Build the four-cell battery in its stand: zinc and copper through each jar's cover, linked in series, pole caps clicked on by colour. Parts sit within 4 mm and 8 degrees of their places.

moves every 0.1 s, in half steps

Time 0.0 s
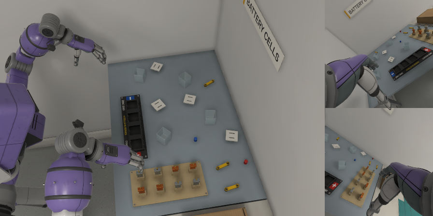C555 R463724350500600500599500510096t515488623i521606624m504606625r487607622e434698275 L419730471500600500401500490096t515512623i521394624m504394625r487393622e341733471

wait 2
Li501500500r500511501
Li502500500m501500500r500542494
Li502500500m502500500r502563467
Lr503551448
Lr503523456
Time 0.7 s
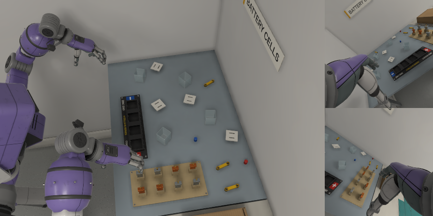C555 R463724350500600500599500510096t515488623i521606624m504606625r487607622e434698275 L419730471500600500401500490096t515512623i523394624m506394625r489457591e341733471

hold
Lr500500492
hold
hold
L501500503
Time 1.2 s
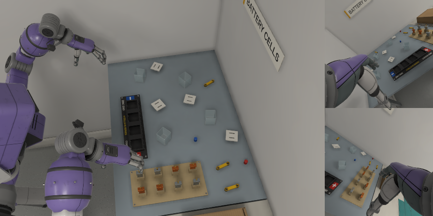C555 R463724350500600500599500510096t515488623i521606624m504606625r487607622e434698275 L419730471500600500401500490096t515512623i523394624m506394625r490460567e341733471

L501502507498500499500
L501504512
L501506516496498498500
Re500500500 L502508519496498498500e502512501
L503512521495500497500e505514498
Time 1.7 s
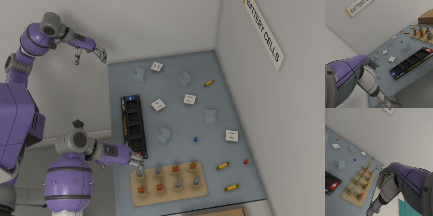C555 R463724350500600500599500511096t515488623i521606624m504606625r487607622e434698275 L419731474501600498401501489096t515512623i523394624m506394625r490460567e341734471

L503514526495500497500e505516498
L503518530492498498500e503514499
L503520533492498498500e501518498
L505524534490500497500e507520499
L509528536491500495500e507522499
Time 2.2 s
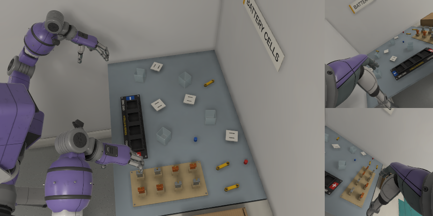C555 R463724350500600500599500510096t515488623i521606624m504606625r487607622e434698275 L420736481503600491401502488096t515512623i523394624m506394625r490460567e342738471

L511532535491500495500e507522499
L511536535491502495500e512524499
L514540534490502497500e516526499
L519542532491502495500e521526499
L525548531493504496500e523528498
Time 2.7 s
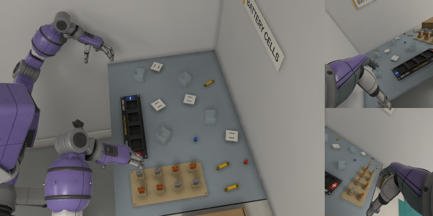C555 R463724350500600500599500510096t515488623i521606624m504606625r487607622e434698275 L424745490506598482401505489096t515512623i523394624m506394625r490460567e345744470

L528548528493504496500e528526498
L530552524492506498500e530524497
L535552520492506498500e535522498
L539550515495508497500e538520497
L544548511496508498500e539514498
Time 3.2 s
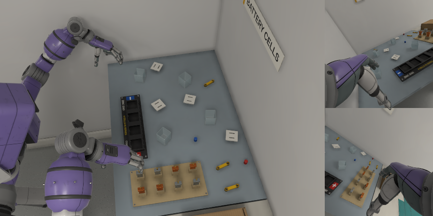C555 R463724350500600500599500510096t515488623i521606624m504606625r487607622e434698275 L432758495507596475400506495096t515512623i523394624m506394625r490460567e354750470

L546546506498510499500e542512497
L547542504501510498500e544508498
L548538502501510498500e545506496
L549532500503510499500e547500495
L549526500504512500500e547496492
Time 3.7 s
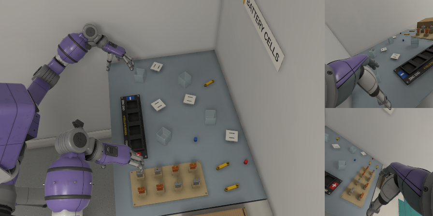C555 R463724350500600500599500510096t515488623i521606624m504606625r487607622e434698275 L444768496506596474400507504096t515512623i523394624m506394625r490460567e365751469

L547522499507512499500e545490496
L542516501509510500500e540488496
L541510503511508501500e538482495
L538504504511508501500e537480494
L533500506513508500500e533480497
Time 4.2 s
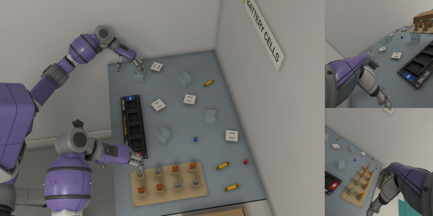C555 R463724350500600500599500510096t515488623i521606624m504606625r487607622e434698275 L455772497503598481401505514096t515512623i523394624m506394625r490460567e377747468

L528496507513508500500e529478497
L524492510513506500500e526476497
L521490511511506501500e523474494
L519488512511504501500e522476496
L516486513511504501500e519476494
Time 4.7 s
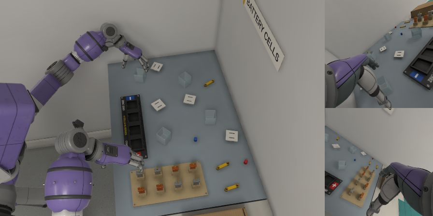C555 R463724350500600500599500510096t515488623i521606624m504606625r487607622e434698275 L461770500501600491402503520096t515512623i523394624m506394625r490460567e384741467

L512488513511502501500e511478496
L508488511509502500500
L504490509509502500500
L505492507
L504494506504500500500
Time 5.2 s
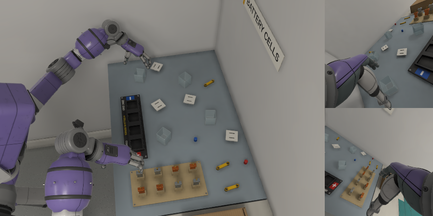C555 R463724350500600500599500511096t515488623i521606624m504606625r487607622e434698275 L463768503500600499402500522096t515512623i523394624m506394625r490460567e386737466

hold
L499498502502500501500
hold
hold
hold
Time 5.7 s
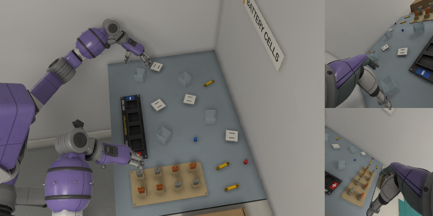C555 R463724350500600500599500510096t515488623i521606624m504606625r487607622e434698275 L463767503500600500402500522096t515512623i523394624m506394625r490460567e387737466

L500522500t500495501i500509501m500506500
L500542500t500489501i500514501m500511500
L500546500t500488501i501514500m500512500
L500534500t500487500i501510500m500512500
L500518500t500495500m500505500
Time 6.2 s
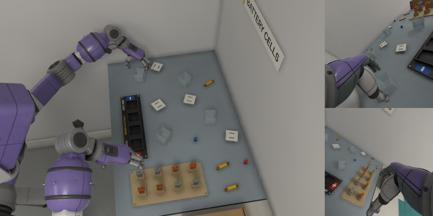C555 R463724350500600500599500510096t515488623i521606624m504606625r487607622e434698275 L463775503500600500402500522075t515499624i524411625m506407625r490460567e386741466

Lt500494500i500503500m500505500
Lt500496500m500501500r500499499
Lt500487500i499505500m500505500r500499498
Lt500498500i500501500m500501500r500500499
Li500499500m501502500
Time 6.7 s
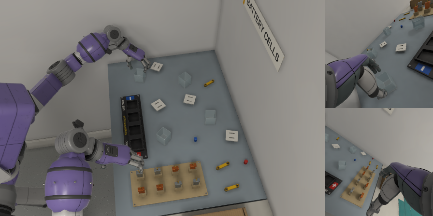C555 R463724350500600500599500510096t515488623i521606624m504606625r487607622e434698275 L463776503500600500402500522060t515489624i524416625m506413625r490460565e385741466

Lt500505500r500500501
Lm500501500
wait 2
L504510496501496498500
L509518491501494498500e484506505
L507530490500494500500
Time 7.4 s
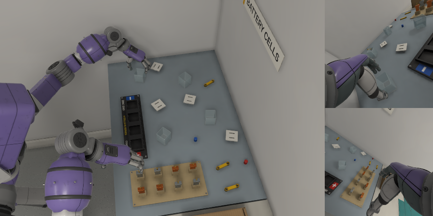C555 R463724350500600500599500511096t515488623i521606624m504606625r487607622e434698275 L464778502500600500402500520064t515493624i524414625m506414625r490460566e384742466

L502534496
L500536500
L500526500
L501514498
L500506500
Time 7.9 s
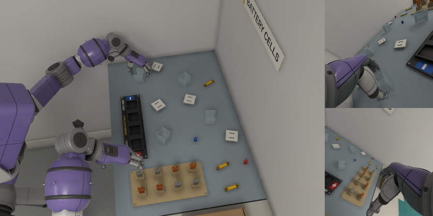C555 R463724350500600500599500510096t515488623i521606624m504606625r487607622e434698275 L465785502500600500402500518064t515493624i524414625m506414625r490460566e383744466

hold
Lt500497500i500503500m500503500
Lt500495500i500505500m500505500
Li500505500m500505500
Lt500496500i500505500m500505500
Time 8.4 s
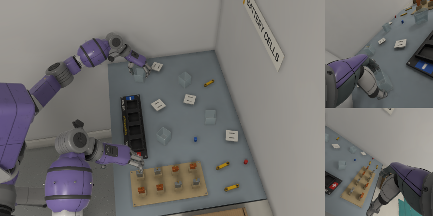C555 R463724350500600500599500510096t515488623i521606624m504606625r487607622e434698275 L465785502500600500402500518056t515489624i524418625m506418625r490460566e383744466

Lt500496500i500505500m500505500
Lt500496500i500505500m500505500
Lt500496500i500505500m500505500
Lt500496500i500505500m500505500
Lt499500500i499500500m500501500
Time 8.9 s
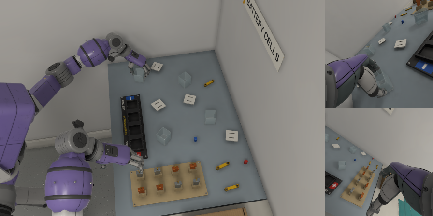C555 R463724350500600500599500510096t515488623i521606624m504606625r487607622e434698275 L465785502500600500402500518045t515485625i524425625m506425626r490460566e383744466

Lt500493499i500502500m500503499r500500499
Lt501485498i499505499m500506498r500500497
Lt502480496i500509498m500509497
L500498500r500500497
L498488495t501481496i499510498m500510497r500500497
L497478487500498500500
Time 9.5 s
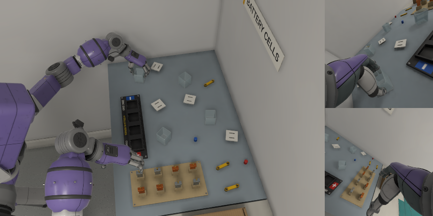C555 R463724350500600500599500510096t515488623i521606624m504606625r487607622e434698275 L465784502500600500402500518043t516483624i524425625m506425625r490459562e382744467

L493478470500492500500r500500497
L490482448500488500500
L484482420500484500500r500499497
L481478401498480499500
L478478388498476499500
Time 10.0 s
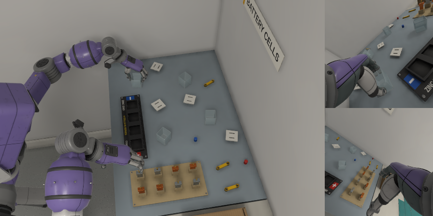C555 R463724350500600500599500511096t515488623i521606624m504606625r487607622e434698275 L462779486500600501400500507043t516483624i523425625m506425625r490459558e367741471

L479478386498476499500r500499498
L480480393498478499500
L482482403497480501500
L486490426497484501500
L491498451498490499500
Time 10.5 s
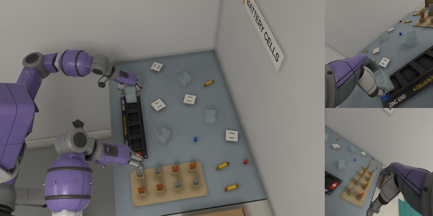C555 R463724350500600500599500510096t515488623i521606624m504606625r487607622e434698275 L457774461500600501401501488043t516483624i523425625m506425625r490458556e360735472

L495510475
L498518490
L499516497497500501500
hold
L500500500
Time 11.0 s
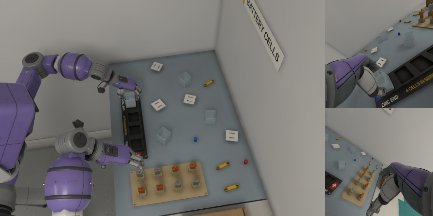C555 R463724350500600500599500511096t515488623i521606624m504606625r487607622e434698275 L456777458501600500401501486043t516483624i523425625m506425625r490458556e359735472

hold
hold
L503502499503498499500
L504506497504498496500
L504510497
L500508500
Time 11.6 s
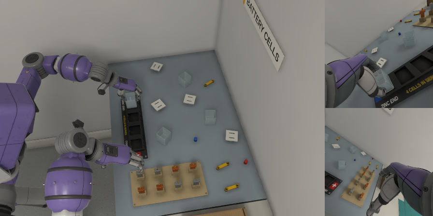C555 R463724350500600500599500510096t515488623i521606624m504606625r487607622e434698275 L457778458502600501401503485043t516483624i523425625m506425625r490458556e359735472

L500508500
L500508500
L500508500
L500506500
L500508500
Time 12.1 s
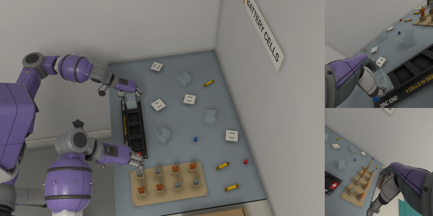C555 R463724350500600500599500510096t515488623i521606624m504606625r487607622e434698275 L457780458502600502401503485043t515483624i523425625m506425625r490458556e359735472

L500510500
L500512500
L500512500
hold
L500504500
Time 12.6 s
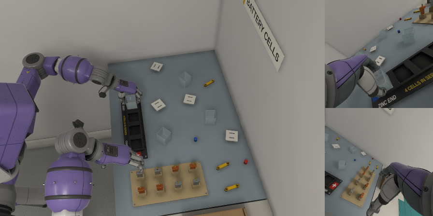C555 R463724350500600500599500510096t515488623i521606624m504606625r487607622e434698275 L457783458502600501401503485043t515483624i523425625m506425625r490458556e359736472

hold
hold
Lt500485498i500508499m500508498r500499500
Lt500494500i500503500m500503500
Lt500501500i500499500m500499500r500501500
Lt500501500m500499500r500501500
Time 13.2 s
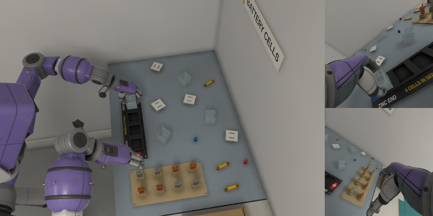C555 R463724350500600500599500510096t515488623i521606624m504606625r487607622e434698275 L457783458502600501401503485046t515485624i524424625m506424625r490458556e359736472

Lt500502500i500498500m500498500
Lt500502500i500498500m500498500
Lt500504500i500496500m500496500
Lt500503500
Li500497500m500497500r500501504
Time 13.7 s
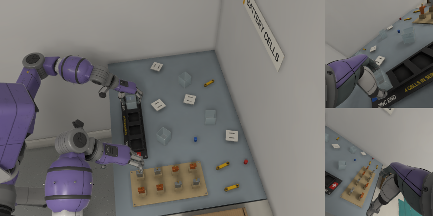C555 R463724350500600500599500510096t515488623i521606624m504606625r487607622e434698275 L457783458502600501401503485054t515488624i524420625m506419625r490458556e359736472

Lr500501505
L500498500r500501507
L500482500r500501506
L501464498t500501500i500498500m500498500
L503454495500502500500t500504500i500495500m500495500
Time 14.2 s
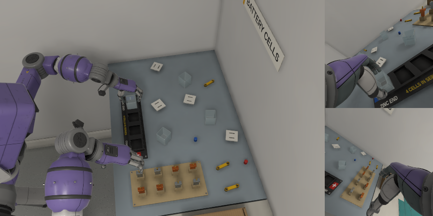C555 R463724350500600500599500510096t515488623i521606624m504606625r487607622e434698275 L457778457503600501401503485057t515489624i524418625m506417625r490460565e359735472

L506458492500504500500r500500501
L515470483500510500500
L526482471500516500500r500500501e536518496
L540494453499524502500
L550498438499532502500
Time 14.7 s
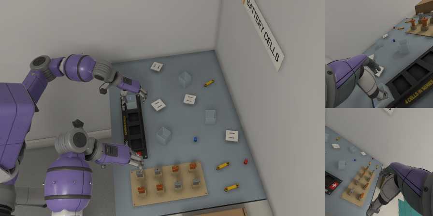C555 R463724350500600500599500510096t515488623i521606624m504606625r487607622e434698275 L464773450502600501400502499064t515493624i524414625m506414625r490460566e366739471

L556502430500538500500
L559502427500538500500
L559502427502538501500
L559500429502538501500
L561500428500538500500
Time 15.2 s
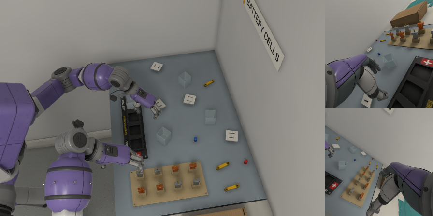C555 R463724350500600500599500510096t515488623i521606624m504606625r487607622e434698275 L479773431501600501406501533064t515493624i524414625m506414625r490460566e388749464

L560502430499538502500
L559502429499538502500
L555502431500536500500
L546500440500530500500e559494454
L536502455500522500500e543492464
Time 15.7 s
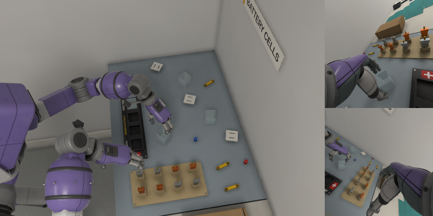C555 R464724350500600500599500510096t515488623i521606624m504606625r487607622e434698275 L493773414500600500420500560064t515493624i524414625m506414625r490460566e407750450

L522508475500512500500
L511518488500506500500
L504514497
hold
hold
L500500500
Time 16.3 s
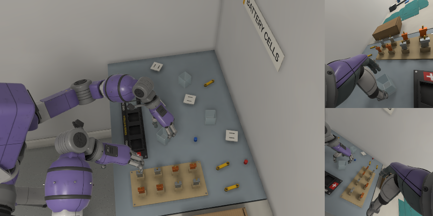C555 R463724350500600500599500511096t515488623i521606624m504606625r487607622e434698275 L495776412500600500423500564064t515493624i524414625m506414625r490460566e411751447

L500502500
L501512503500498500500
L502522505501496498500
L502530505501496498500
L501532503498498499500
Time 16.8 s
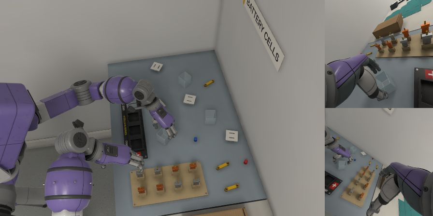C555 R463724350500600500599500510096t515488623i521606624m504606625r487607622e434698275 L495779413501600501422500562064t515493624i524414625m506414625r490460566e410752447

L500532500
L500526500
L500516500
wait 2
Lt500498500i500503500m500502500
Lt500495500i500506500m500505500
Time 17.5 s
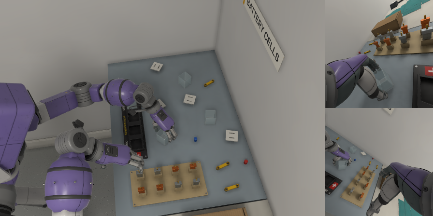C555 R463724350500600500599500510096t515488623i521606624m504606625r487607622e434698275 L495785413500600500421500562063t515492624i524415625m506414625r490460566e409755447

Lm500505500
Lt500495500i500505500m500505500
Lt500496500i500505500m500505500
Lt500496500i500505500m500505500
Lt500496500i500505500m500505500
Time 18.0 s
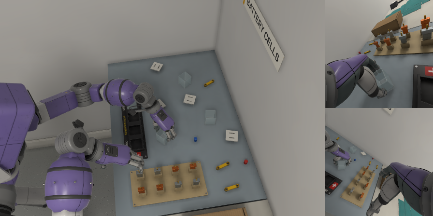C555 R463724350500600500599500510096t515488623i521606624m504606625r487607622e434698275 L495785413500600500421501562048t515485624i524423625m506422625r490460566e409755447

Lt500496500i500505500m500505500
Lt500501500i500499500m500505500
Lt500494499i500502500m500502499r500500499
Lt501486498i499505499m500504498r500500497
Lt501479496i499509498m500507497
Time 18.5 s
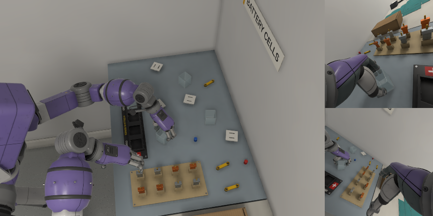C555 R463724350500600500599500510096t515488623i521606624m504606625r487607622e434698275 L495785413500600500421501562044t515484624i524425625m506425625r490460564e409755447

L500498500t501481497m500509498r500500497
L497480501500498500500t501481497i499510499m500510498r500500497
L495460502500496500500
L488448510500492500500r500500497
L480450517500488500500
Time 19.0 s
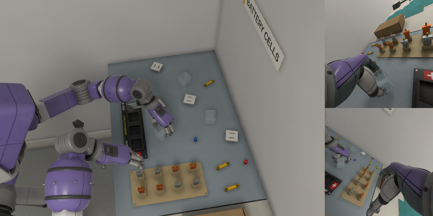C555 R463724350500600500599500510096t515488623i521606624m504606625r487607622e434698275 L494778414501600500420501559043t515483624i524426626m507425625r490460560e408753449

L469460527500480500500i499510498r500499497
L460470531500474500500
L450482537500468500500
L443492545500462500500r500499498e434488550
L440502548499460502500
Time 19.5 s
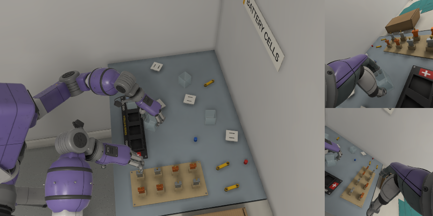C555 R463724350500600500599500511096t515488623i521606624m504606625r487607622e434698275 L482771424501600500406501535043t515484624i524426626m507426625r490458557e397750459

L441506546499462502500
L441508546499462502500m499509497r500499499
L441506546500460500500
L441506546500460500500
L443508545499462502500
